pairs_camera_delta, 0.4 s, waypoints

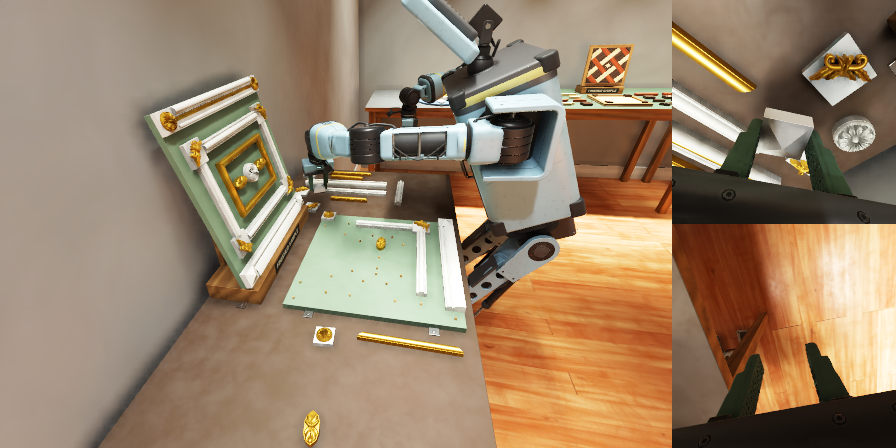R 329 -381 1528, 4 84 54, 18 -54 82, 44. L -69 -147 1266, -2 71 71, -96 18 -20, 44. Base. Camera 623, -5 -84 -54

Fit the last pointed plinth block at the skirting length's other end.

R: position x=+0 y=+0 z=+0 | L: position x=+61 y=+38 z=-117 rotation rx=+0.3 ry=+4.8 rz=+2.6 grip=-10 | base forward=+0 left=+0 turn_left=+0.0
